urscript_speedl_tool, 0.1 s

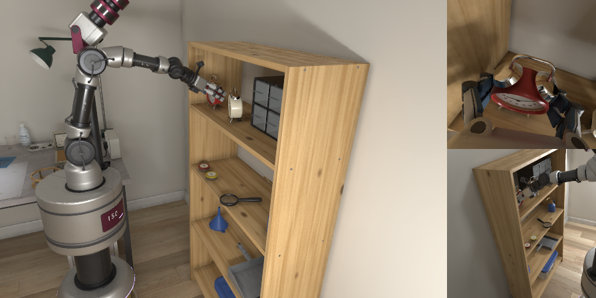R -23 347 1475, 69 53 49, 58 0 -82, 99. Camera 1616, 1 40 92, 100 -3 0

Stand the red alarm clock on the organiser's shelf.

speedl(in_tool([-0.012, 0.000, 0.008, 0.00, 0.00, 0.00]), a=5)
rq_move(80)
